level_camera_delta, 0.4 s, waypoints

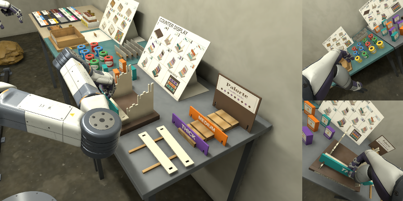R -180 545 775, 6 100 3, 85 -7 52, 0, tips 15 38 124, 24 53 126, 6 53 125, -10 43 56, -22 42 51. L -699 391 1188, 15 98 9, -84 18 -51, 76, tips 15 -1 125, 24 -92 125, 6 -92 125, -10 -40 66, -21 -39 59. Base. Camera 664, 0 59 81, 100 0 0

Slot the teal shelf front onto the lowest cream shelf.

R503517501500500501499t501514494i498491496m499495498r500499500l500500500 L500500500500500500499t500500499i500500500m500500500r500500500l500500500 B500500500
